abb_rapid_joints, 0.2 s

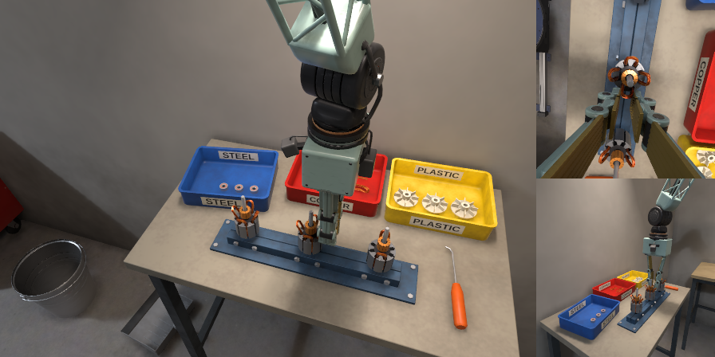R joints 33 43 105 0 31 -105, 672 -413 114, 0 0 -100, 95 -31 0, 17. Torso joints 210. Base. Camera 212 -343 701, 72 6 -69, 3 -100 -6
MoveAbsJ [32.8,43.2,105.4,0.3,31.2,-105.3], vmax, fine, tool0;
g_MoveTo 16.9;
Set_torso [209.7];
Set_base [0.0,0.0,0.0];

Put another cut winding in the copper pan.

MoveAbsJ [32.8,43.1,105.4,0.3,31.3,-105.3], vmax, fine, tool0;
g_MoveTo 0.3;
Set_base [0.0,0.2,0.0];
